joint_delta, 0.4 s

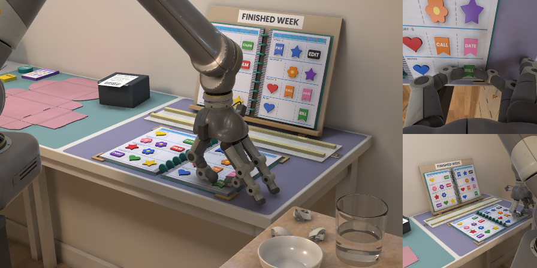R joints 25 39 -51 115 27 53 1, 252 -454 13, -1 -3 -100, -41 -91 3, 19, tips 0 -23 158, 30 111 168, 0 19 160, -30 113 167. Torso joints 724. Base. Camera -916 -667 589, 91 20 -36, 21 -98 -2

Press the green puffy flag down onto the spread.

R483492485506492491512511t500496500i500512491m500506500r500511491 B500500500
